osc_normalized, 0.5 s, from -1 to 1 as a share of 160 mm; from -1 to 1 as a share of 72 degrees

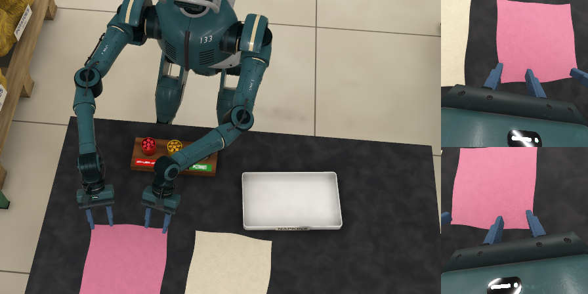R 755 -126 58, 55 24 -80, 40 -92 0, 48. L 728 47 67, 60 -5 -80, -9 -100 0, 48. Base. Camera 1387 392 1812, -49 -11 -87, -23 97 1

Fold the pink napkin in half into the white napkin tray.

[0.013, -0.019, -0.068, 0.000, 0.000, 0.000, 0.13, 0.003, -0.004, -0.085, -0.003, 0.003, 0.002, 0.13, 0.000, 0.000, 0.000]
